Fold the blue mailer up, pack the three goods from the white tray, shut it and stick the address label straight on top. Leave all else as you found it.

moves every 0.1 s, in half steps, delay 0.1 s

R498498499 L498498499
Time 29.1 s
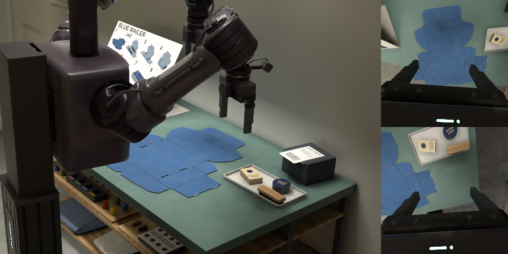C522 R529662649500600500548500412110e517584575 L505649731500600500548500412110e428576734

R498494499 L498494499
R498484499e501486504 L498484499e506486499
R498470499e503470503 L498470499e506470501
R498458499e503458503 L498458499e506460501
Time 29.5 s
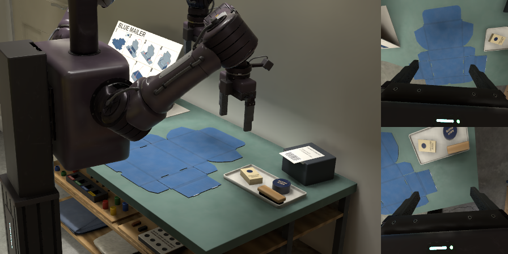C522 R529658649500600500548500412110e516580575 L505646731500600500548500412110e428572734

R498448499e499456504 L498448499e505456497
R498446499e499456504 L498446499e506456492
R498454500e499458506 L498454499e505458497
R498460500e501460506 L498460499e506460499
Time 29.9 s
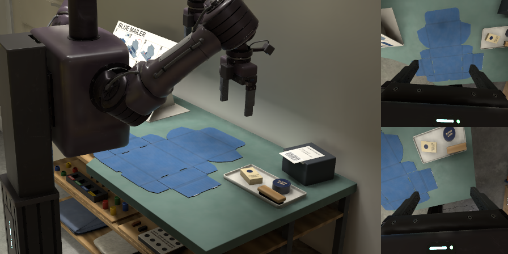C522 R529647649500600500548500412110e516571575 L505635731500600500548500412110e428563733

R498460499e503460503 L498462500e506462501
R498458499e503460503 L498458499e506460501
R498456499e501458504 L498456499e506458499
R498458499e501458504 L498456499e506460499
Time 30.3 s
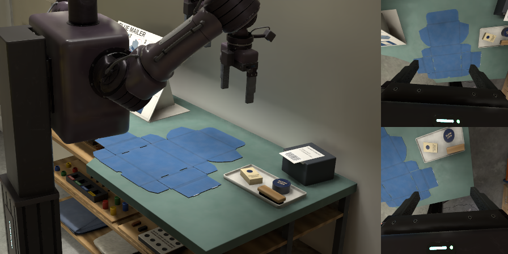C522 R529637649500600500548500412110e516562575 L505625731500600500548500412110e428553733

R498460499e501460506 L498458499e506460499
R498466499e505462505 L498466499e507464503
R498478499e505472505 L498480499e507472504
hold
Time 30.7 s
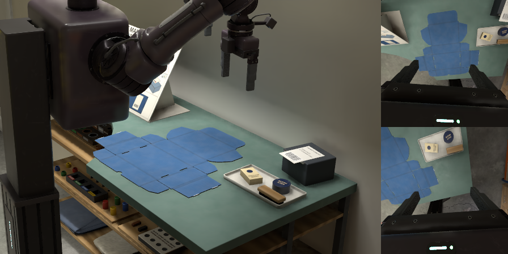C522 R529631649500600500548500412110e517554575 L505619731500600500547500412110e428545734

hold
hold
hold
hold
B500502501
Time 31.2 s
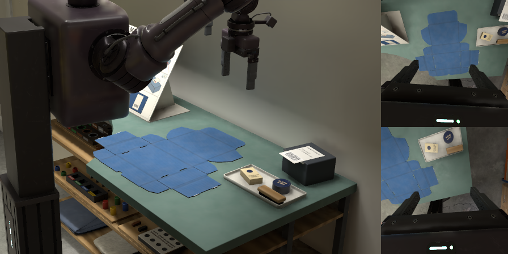C522 R529631649500600500548500412110e517553575 L505619731500600500548500412110e428545734

B499509503
B497521508
B494534512
B493544516
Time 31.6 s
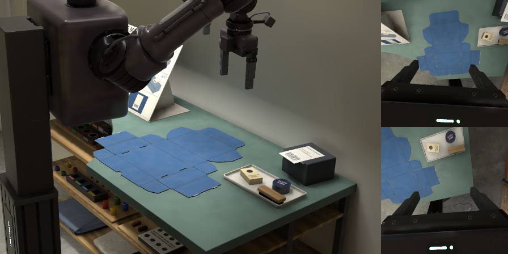C522 R527632654499600501549501413110e513553584 L501619736499600501549501413110e420545741

R488496511 B492551519
B491556521
B491556520
B491553519
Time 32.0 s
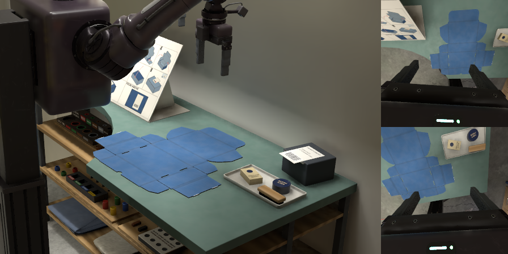C522 R509631681500600500554500416110e501553608 L478619761500600500554500416110e399545760

B492548518
B494541515
B495531512
B497520508
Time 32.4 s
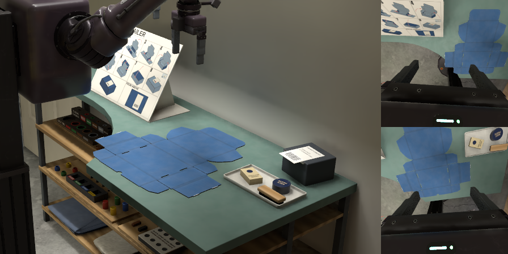C522 R494631701500600500558500419110e490554627 L459619779500600500558500419110e382545773

B498507503
B494494502
B484483504
B474474507
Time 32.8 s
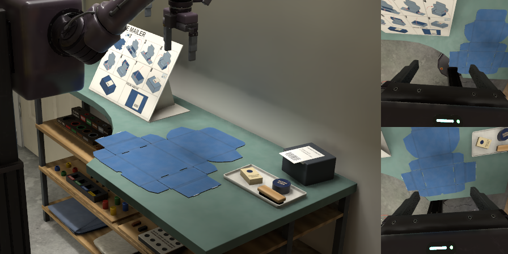C522 R492632702500600499559500420110e489554624 L456619781500600499559500420110e379545770

B466467510
B460462512
B458459513
B459460512
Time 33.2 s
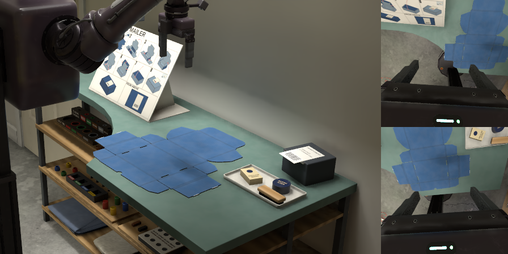C522 R486631683500600500562500421110e486553605 L448618760500600500562500421110e371545747

B464464511
B470471509
B479479506
B489490503
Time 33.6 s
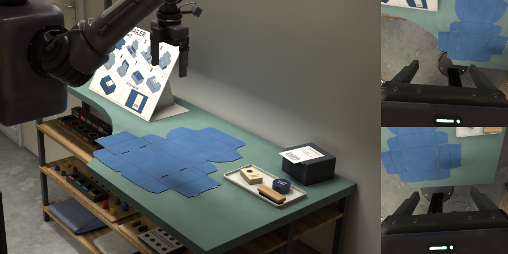C522 R484631665500600500564500423110e485554590 L443619740500600500564500423110e367545728

hold
hold
hold
hold
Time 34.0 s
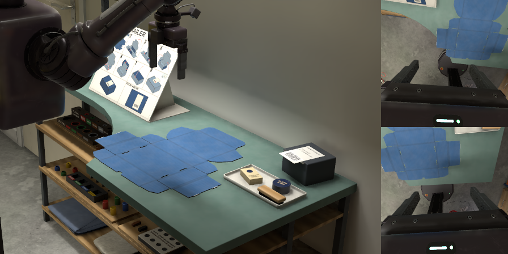C522 R483631665500600499565500424110e485553590 L442619741500600499565500424110e367545727

hold
hold
hold
hold
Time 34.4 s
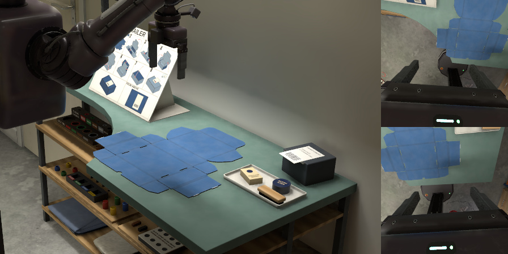C522 R483631664500600500564500424110e485553589 L442619739500600500564500423110e366545727

hold
R500506502500500500460 L500508500500500500460
R514542507505496495460e508510506 L505552497505504495460
R528582516510494490460e521524510 L513600495509506488460
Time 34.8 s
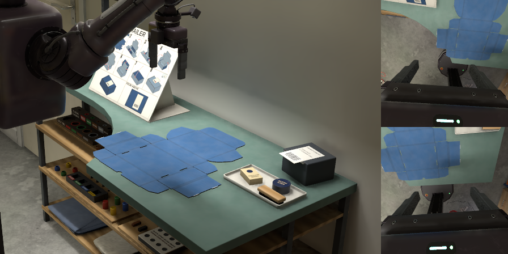C522 R484633665500600500565500424110e486554590 L442621740500600501564500423110e366547729

R536598522512494489500e528536516 L517622494509506486500e497562560
R537602526514492489460e535548517 L519624496509508486460e507576564
R536600524513492487471e540564515 L518622496509508486466e512584561
R536594521513494487500e542572515 L516616496511506485500e514582550
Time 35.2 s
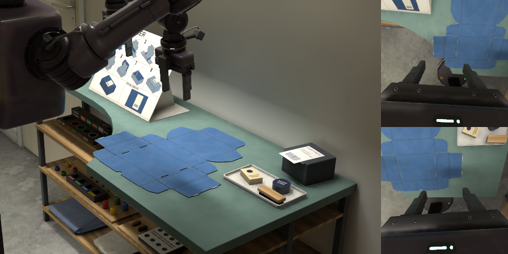C522 R492655670508599509569500428063e493565593 L446647739510599507560500420067e367562742

R534594521513494487500e540580513 L515618494511506485500e516586543
R536598521513492487500e536586512 L517622494511508485500e521588536
R536602522514492489500e529586510 L517624494511508485500e521594530
R536594522514494489500e522584505 L516614496509508488500e516596525
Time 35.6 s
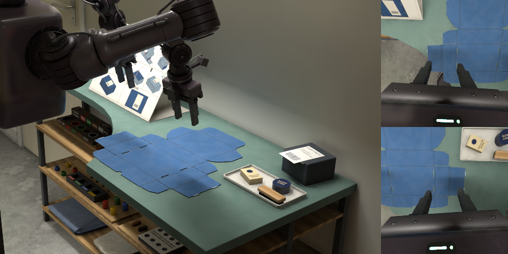C522 R500676674517597518573500432055e501582595 L450674738521597514555500417054e371581750

R523558511508496492500e513558503 L508572498506504492500e507566515
R507518503 L500524498
R498498499
hold
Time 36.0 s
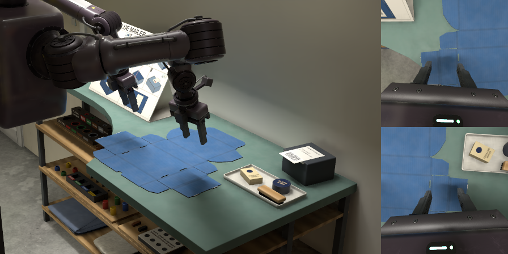C522 R504687677520595523575500433055e502589594 L452687738526595517554500416054e371589752

hold
hold
R528516531507504496500 L549518507504498493540
R553530562514508491500 L595534513509494486540
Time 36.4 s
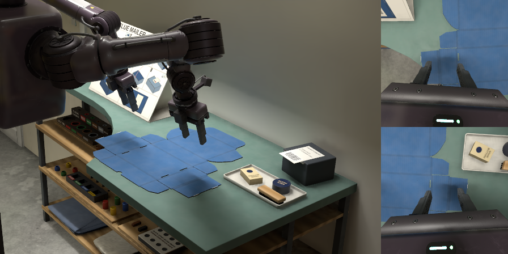C522 R504687678521595524574500433055e503590596 L453687738526595517554500416054e374591751

R566538571516510490500e499530549 L614540515511492485540e593532475
R566538571516510490500e497530550 L615538517513492485540e593532466
R566536573516508488500e496536552 L616536514514492482537e591544458
R564536573518508488500e492542555 L616538514512490483500e589554451
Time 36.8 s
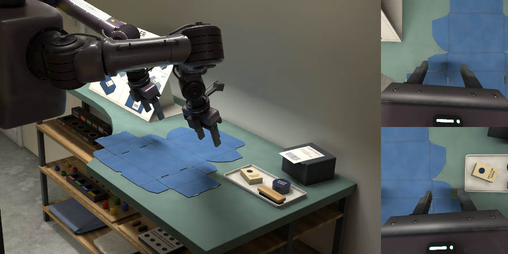C522 R519696693530590532569503428055e502597606 L478696742535590527559501419084e394598744

R564536571518510490500e488546556 L614538515512490483500e580568447
R561538568516510490500e484550557 L610540514512492483500e570578441
R548554559512506491500e479558558 L588558508511496485500e565576434
R531566544507502494500e474560555 L564570504509498488500
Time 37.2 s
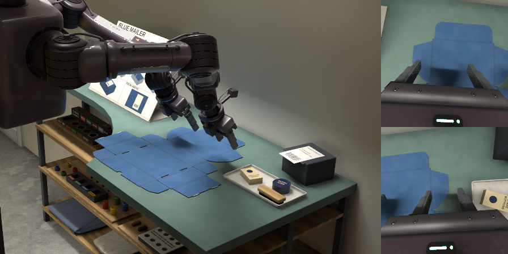C522 R533705708539583540565506424055e499607618 L503706745544582536564500423100e409613732

R512552524 L534554498506498490500
R498530511 L508532498503500495500
R494512501502500500500 L496520499
R496504499 L494520499
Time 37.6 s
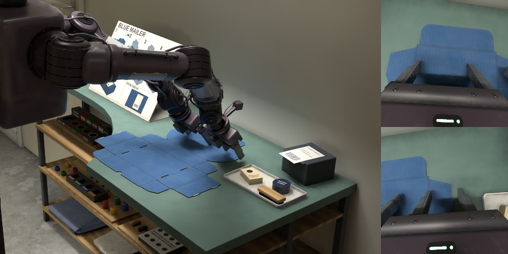C522 R536715713540582541565507424055e497614623 L510716745547579540565500424100e413620725

L494522499
hold
R501502504
hold
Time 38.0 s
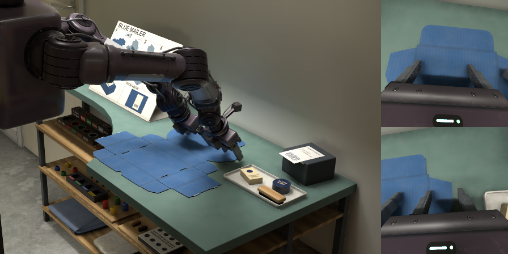C522 R536715713540582541564507424055e496615623 L510716745548578541565500424100e413621725

hold
R495502503 L494520499
R491506506
R490506510
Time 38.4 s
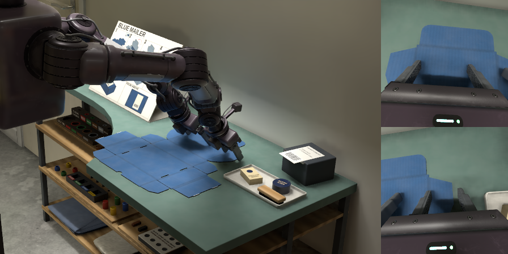C522 R535716713540582541565507424055e496615624 L510716745548578541565500424100e413621725

R489502513 L494518499
R489502513
R489500513
R489496513
